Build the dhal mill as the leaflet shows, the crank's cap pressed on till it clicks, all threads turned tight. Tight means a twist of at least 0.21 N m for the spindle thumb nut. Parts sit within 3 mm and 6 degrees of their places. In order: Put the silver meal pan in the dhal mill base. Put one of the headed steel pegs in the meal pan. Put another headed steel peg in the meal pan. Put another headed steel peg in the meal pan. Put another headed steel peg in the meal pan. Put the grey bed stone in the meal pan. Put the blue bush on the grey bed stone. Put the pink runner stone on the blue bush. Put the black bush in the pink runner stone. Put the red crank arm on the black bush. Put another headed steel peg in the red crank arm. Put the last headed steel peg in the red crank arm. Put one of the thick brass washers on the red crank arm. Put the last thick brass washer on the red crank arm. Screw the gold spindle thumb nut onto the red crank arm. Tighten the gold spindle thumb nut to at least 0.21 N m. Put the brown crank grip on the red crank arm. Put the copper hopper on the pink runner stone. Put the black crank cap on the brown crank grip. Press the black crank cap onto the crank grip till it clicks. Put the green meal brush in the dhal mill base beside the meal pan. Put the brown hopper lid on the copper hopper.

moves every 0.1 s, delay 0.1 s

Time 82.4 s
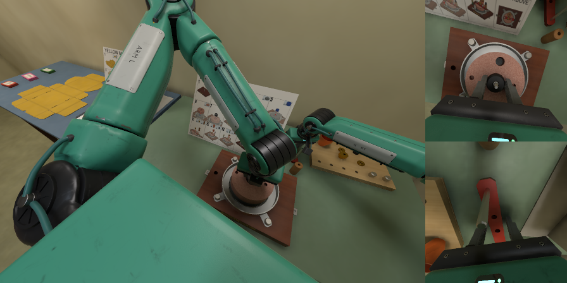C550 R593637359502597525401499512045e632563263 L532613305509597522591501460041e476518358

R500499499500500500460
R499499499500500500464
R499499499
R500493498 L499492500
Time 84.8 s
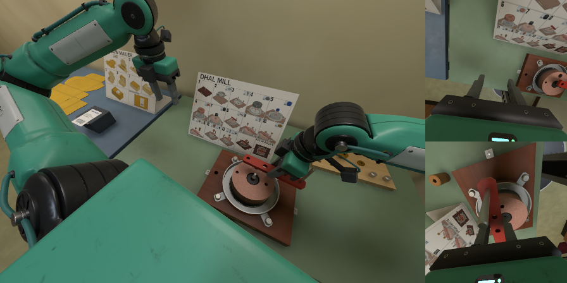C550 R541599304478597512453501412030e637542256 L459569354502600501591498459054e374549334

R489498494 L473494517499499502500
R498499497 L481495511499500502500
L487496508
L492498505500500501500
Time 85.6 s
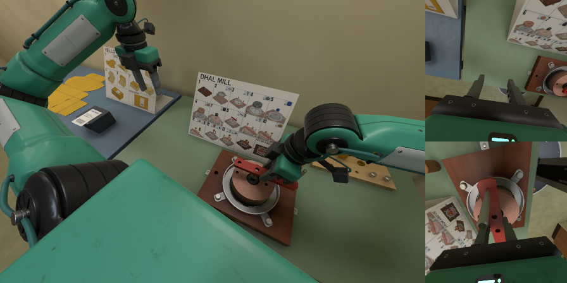C550 R538599302477597511457500410030e635542258 L449567361500600499591499459054e371554331

hold
R501498498
hold
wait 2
R501505499500500499500
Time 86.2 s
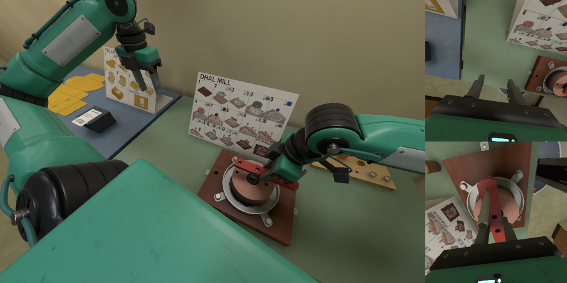C550 R538599302477597511457500410030e635542258 L449567361500600499591500459054e371554331

R501511499
R500513499
R500510499501499500500
R500509498
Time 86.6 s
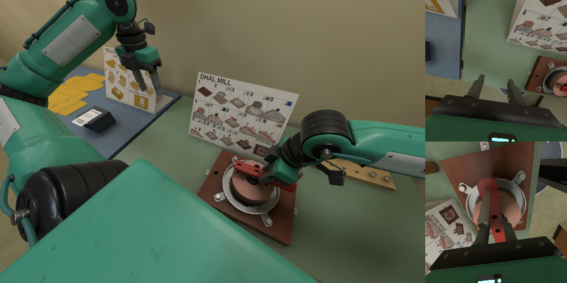C550 R538604302478597511457501410030e635545258 L449567361500600499591500459054e371554331

R500510498
R500511498
R500511499
R500511499
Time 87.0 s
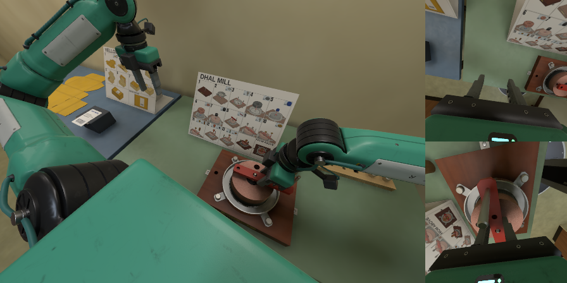C550 R538608302478597512457501409030e635548259 L449567361500600499591500459054e371554331

R500510498
R500505498
hold
R501499499
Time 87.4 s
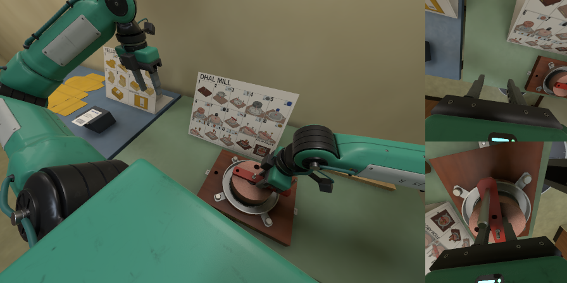C550 R538611302477597512458501409030e635549259 L449567361500600499591500459054e371554331

hold
R500500499500500500512
hold
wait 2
R501497498
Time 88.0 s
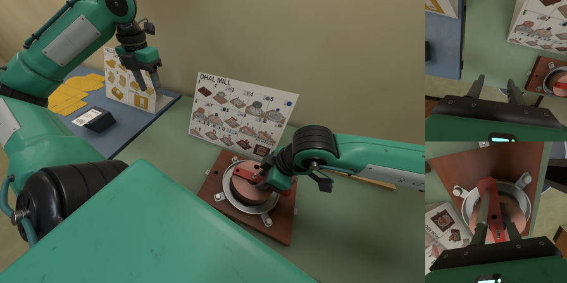C550 R538612302477597512458501409042e635550259 L449567361500600499591500459054e371554331

R501487498
R503477500
R518476507500497499500
R536483514500493498500e512491479
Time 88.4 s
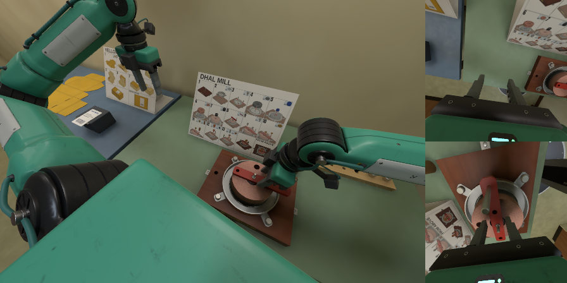C550 R541605303478597511459501409042e637546257 L449567361500600499591500459054e371554331

R549491518499491497500e517499474
R554496519499491497500e514502476
R555499518499490497500
R555500516499490496500
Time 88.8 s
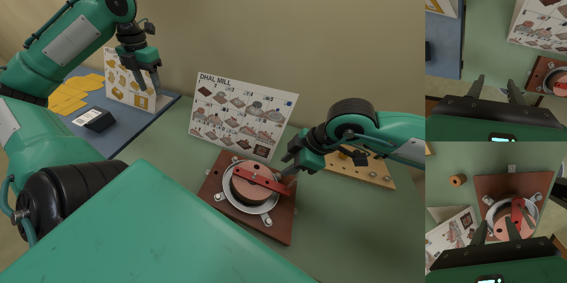C550 R559602311480598508470501405042e641546249 L449567361500600499591500459054e371553331

R555502514499490496500
R555504512499490496500
R557505510499490497500
R557506509500490496500
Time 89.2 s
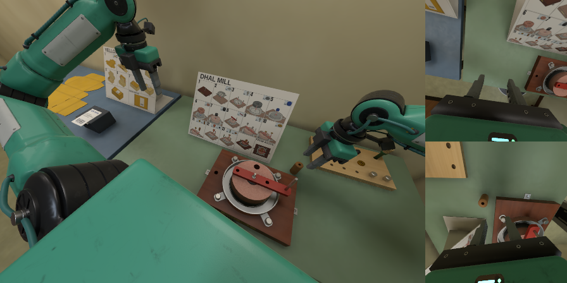C550 R582603317484599504484501401042e646548241 L449567361500600499591500459054e371554331

R557507507500491496500
R556508505500491496500e505501487
R556509503500490496500
R556510502500490496500
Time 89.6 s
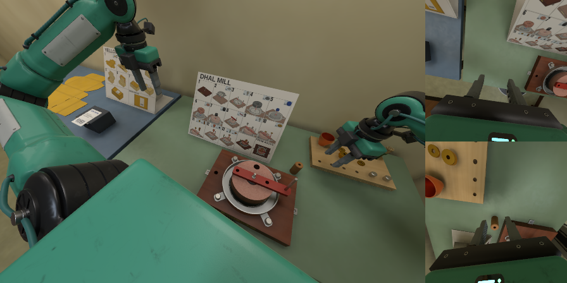C550 R605607320488599501497501400042e648550234 L449567361500600499591500459054e371554331

R556512501500490496500
R556514499501491497500
R556515497501491496500
R556515495501491496500
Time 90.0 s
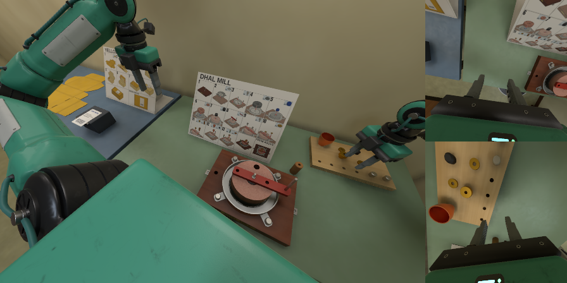C550 R632613321494600501513502401042e650554228 L449567361500600499591500459054e371554331

R554516493500490496500
R552517492500491497500
R545516493501492497500
R534512494501494497500e501504497
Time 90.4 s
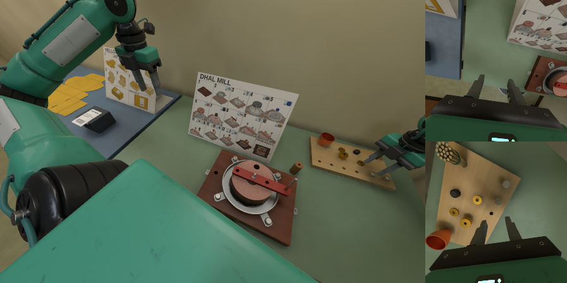C550 R651619319498600500524501403042e651556226 L449567361500600499591500459054e371554331

R519506496
hold
R500500499
hold
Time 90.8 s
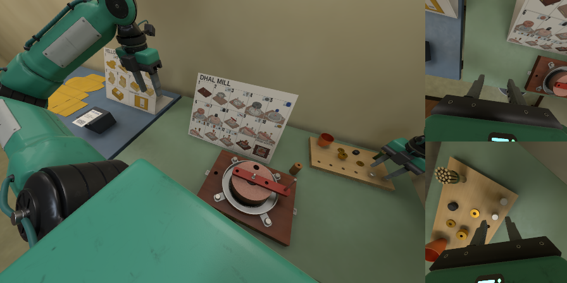C550 R658623318500600501528501404042e651558225 L449568361500600499591500459054e370554331

hold
hold
R499499500
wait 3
R500508499500500500490
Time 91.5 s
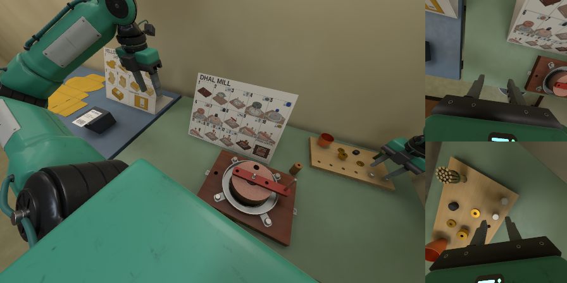C550 R658623318500600501528501404042e651558225 L449568361500600499591500459054e370554331

R500517499
R500522499
R500519499
R500511499
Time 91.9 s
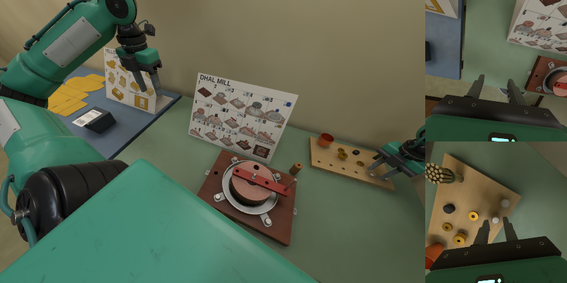C550 R658630318500600501528501404032e651561225 L449568361500600499591500459054e370554331

R500504499
hold
hold
R500499499501500500469
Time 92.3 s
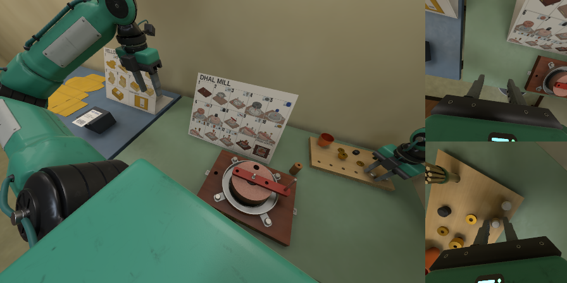C550 R658632318500600501528501404032e651562226 L449568361500600499591500459054e370554331

hold
hold
hold
R499497499
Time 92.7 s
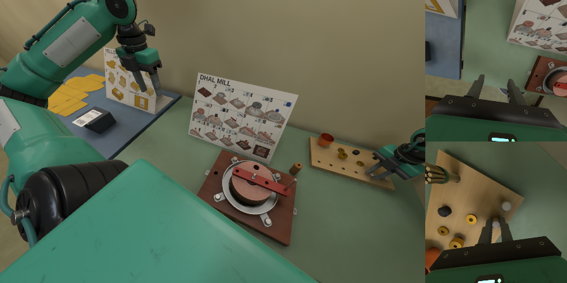C550 R658632318500600502528502404019e651562225 L449568361500600499591500459054e370554331

R500490499
R498481499
R490474498499500500500
R478472497499499500500
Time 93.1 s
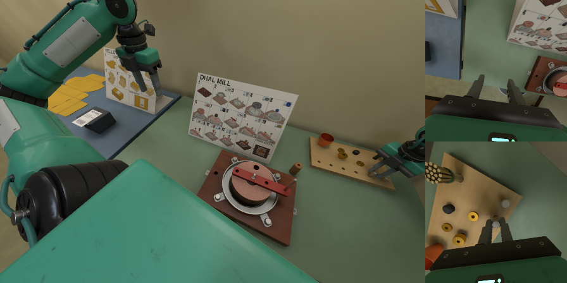C550 R656626318500600501528501404019e651560225 L449568361500600499591500459054e370554331

R464474497500497500500e500486499
R453479497500496500500
R447481497500496500500
R446482496500496501500
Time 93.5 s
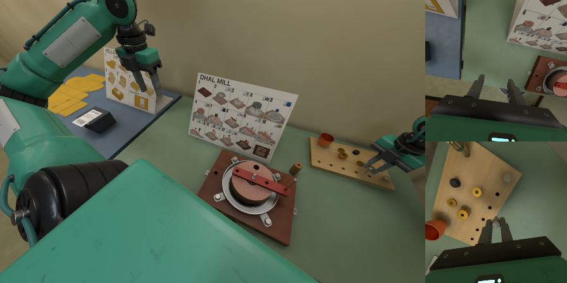C550 R639616317501600501533501406019e651555224 L449568361500600499591500459054e371554331

R446483496500496501500
R446484496500496501500
R446485497500496500500e495489515
R446486497500496500500
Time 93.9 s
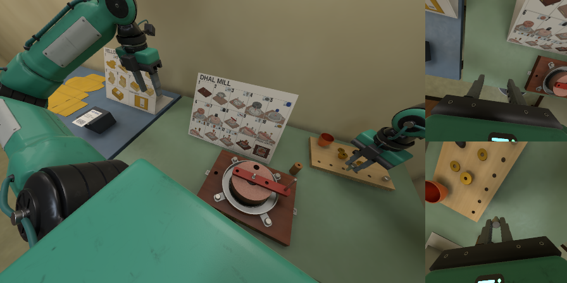C550 R619611316500600501538501407019e651552227 L449568361500600499591500459054e371554331

R445487496499496500500
R446487496500496501500
R445488496500496501500
R445489497500496501500
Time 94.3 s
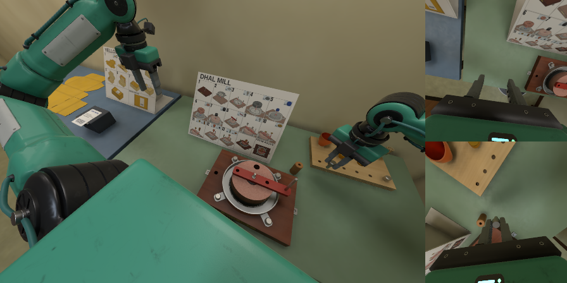C550 R593604314500600501544501410019e647547237 L449567361500600499591500459054e371554331

R445490497500496500500
R444491496500496500500e482489533
R444492496500496500500
R445493496500496501500
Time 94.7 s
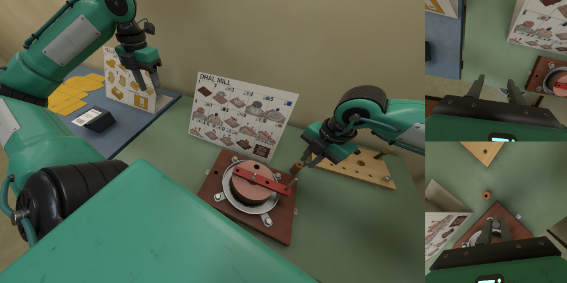C550 R573601313500600500548500412019e642544247 L449567361500600499591500459054e371553331

R446494496500496501500
R445494496500496501500
R444496496500496500500
R444497496501495500500
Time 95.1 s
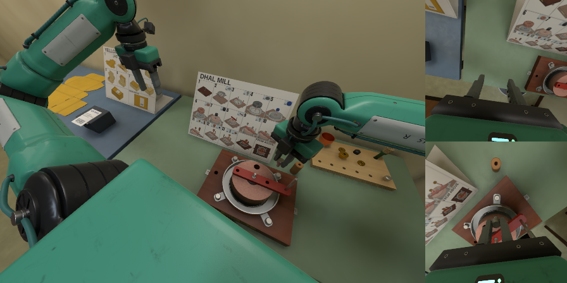C550 R547599312500600500554500416019e628540266 L449567361500600499591500459054e371553331

R444498496501495500500e464494535
R446499496500496501500e461494533
R453500497500497501500
R465500497500498501500
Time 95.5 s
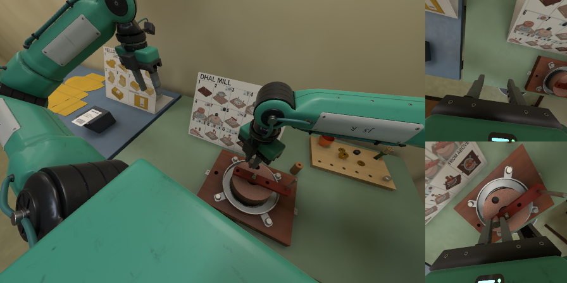C550 R525599311500600500559500419019e613538280 L449567361500600499591500459054e371553331

R481499497
R494499498500499500500
hold
hold
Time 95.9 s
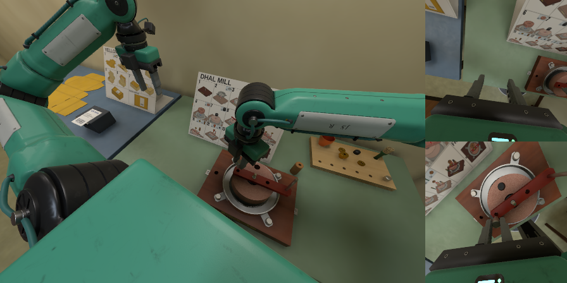C550 R520599311500600500560500420019e609538282 L449567361500600499591500459054e371553331

hold
hold
hold
R501499498
hold
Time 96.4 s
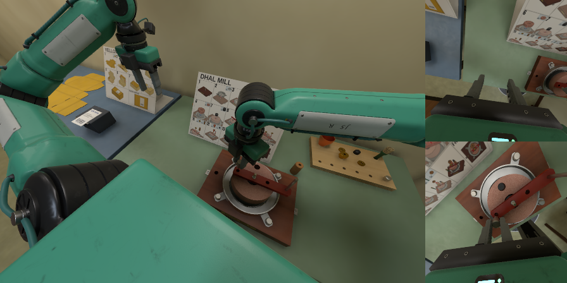C550 R520599311500600500560500420019e609538282 L449567361500600499591500459054e371553331

hold
hold
R500506499
R500512499
R500513498
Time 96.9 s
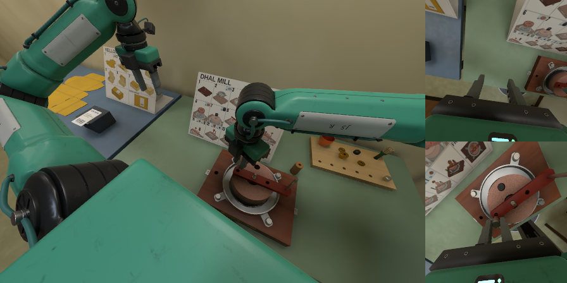C550 R520601311500600500560500420019e609539283 L449567361500600499591500459054e371553331

R500510498
R500509498
R501510499
R501510499
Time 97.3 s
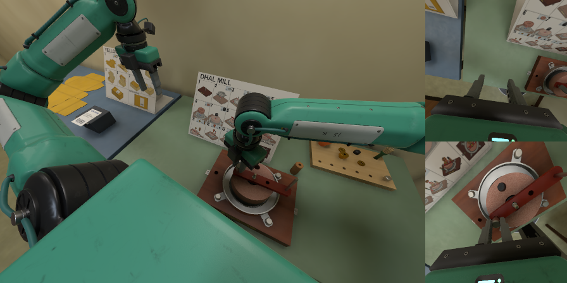C550 R520605310500600500560500420019e609541283 L449567361500600499591500459054e371553331

R500510499
R500506498
hold
hold
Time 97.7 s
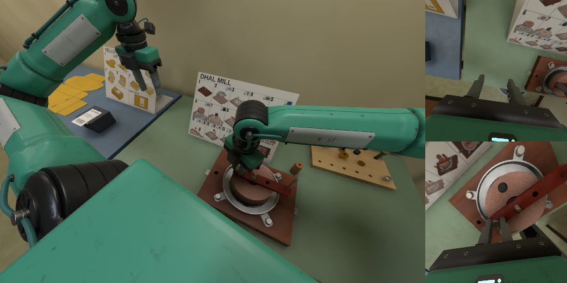C550 R520609310500600500560500420019e609544283 L449567361500600499591500459054e371553331

R500499499
R500499499500500501513
hold
hold
hold
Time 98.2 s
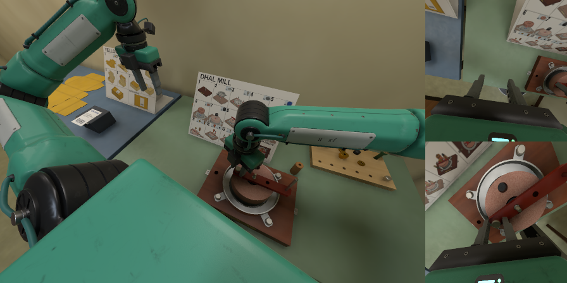C550 R520609310499600500560501420032e610544283 L449567361500600499591500459054e371553331

R500497499
R501487499501500499500
R504476498
R521475498
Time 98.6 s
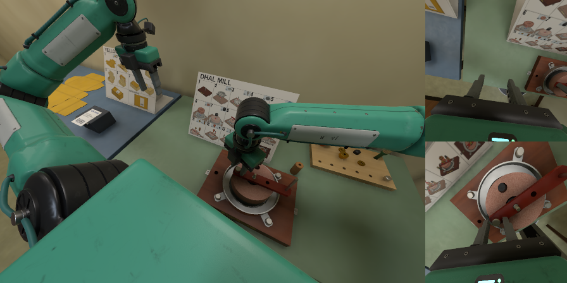C550 R521606310500600501560501420032e609543283 L449567361500600499591500459054e371553331

R541482499
R554491499
R558498499
R558502499
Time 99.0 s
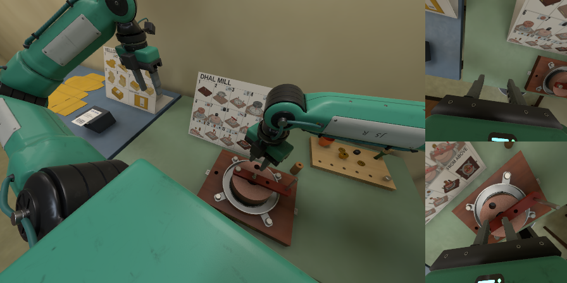C550 R540600311499600501560501420032e625541270 L449567361500600499591500459054e371553331

R558502500
R557502500e531503461
R558503500
R558504500
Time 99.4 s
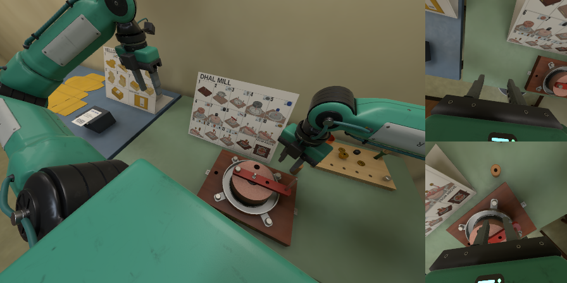C550 R564601311499600501560501420032e638543253 L449567361500600499591499459054e371554331

R558505499
R557505499
R557506499
R557507500
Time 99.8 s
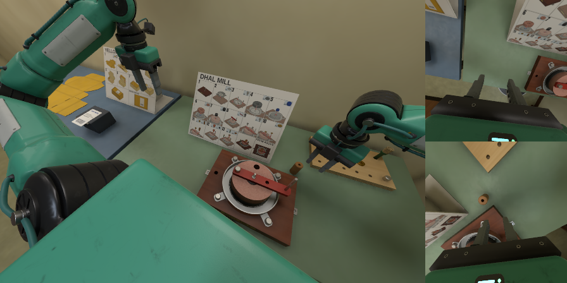C550 R585603312499600501560501420032e645546242 L449567361500600499591500459054e371554331

R558508500
R558509500e509505474
R557509500
R557509500
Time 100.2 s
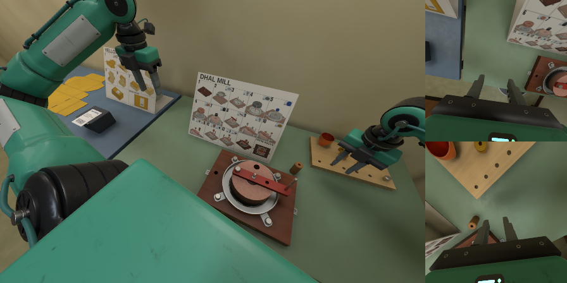C550 R609607312499600501560501420032e650550229 L449567361500600499591500459054e371554331

R557511499
R556512499500500500500
R556513500
R555514500
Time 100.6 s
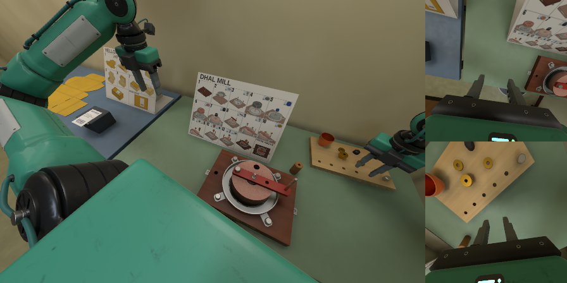C550 R633612313499600501560501420032e652553221 L449567361500600499591500459054e371554331

R555514500
R555515500e500506500
R554515500e499503505
R546514500e499506509
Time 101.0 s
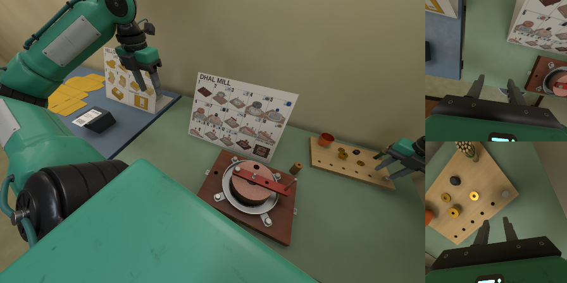C550 R656618313499600501560501420032e652556219 L449567361500600499591500459054e371554331

R536511501e498506508
R519505500e499504506
R507501499
hold
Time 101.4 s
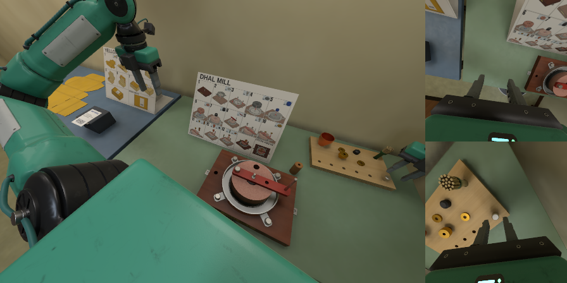C550 R669622314499600501560501420032e652558221 L449567361500600499591500459054e370554331

R499499499
hold
hold
R499499500
hold
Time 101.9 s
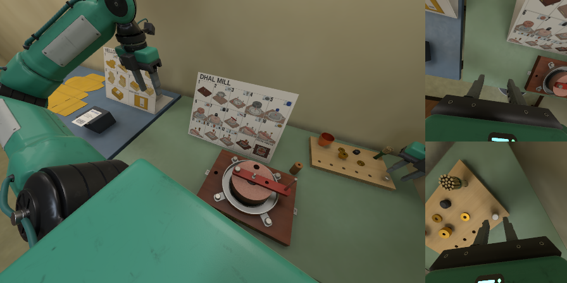C550 R669622314500600501560501420032e652558221 L449567361500600499591500459054e371554331

R499498500
hold
hold
hold
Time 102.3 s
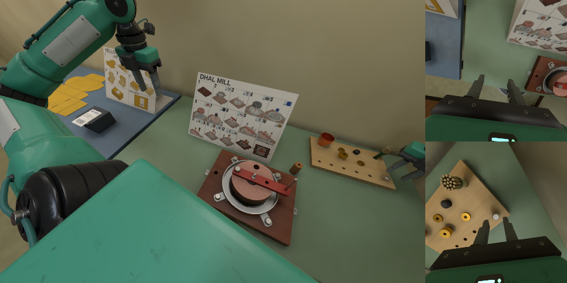C550 R669622314500600501560501420032e652558222 L449567361500600499591500459054e371554331

R500509500
R500518500
R500523499
R500519499
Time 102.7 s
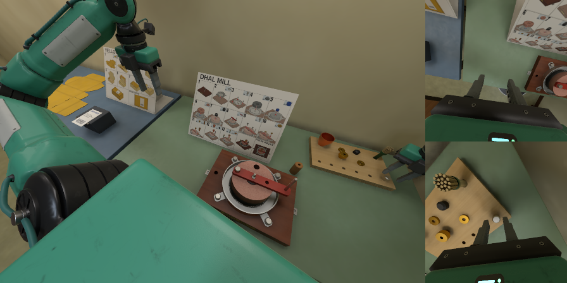C550 R669627314500600501560501420032e652559222 L449567361500600499591500459054e371554331

R500511499
hold
hold
R499499499
R499499499500500500469
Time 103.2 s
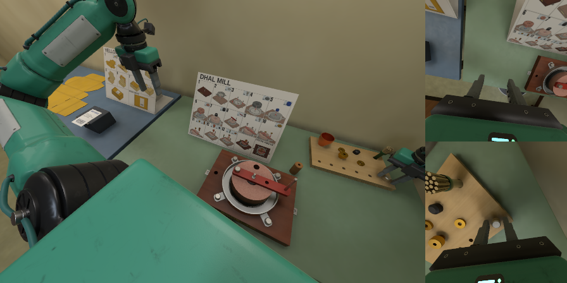C550 R669631314500600501560501420032e652562223 L449567361500600499591500459054e371554331

hold
R500499499
hold
R500498499
R500490499
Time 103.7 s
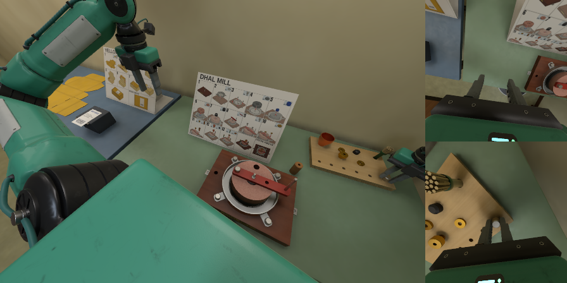C550 R669631314500600501560501420019e652562223 L449567361500600499591500459054e371554331

R498481499
R489473501500501500500
R477471503500502500500
R463473505500503500500
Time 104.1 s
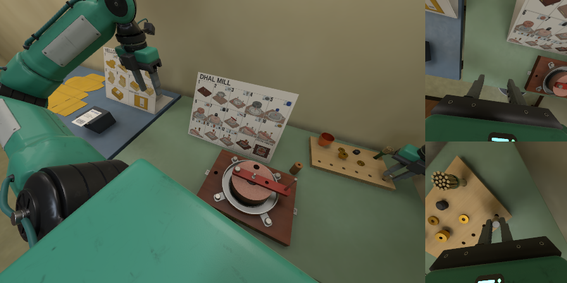C550 R667625314500600501559501420019e652559222 L449567361500600499591500459054e370554331

R452477506500504500500
R447480506500504500500e498489507
R445481505500504501500e497488511
R445482503500504501500
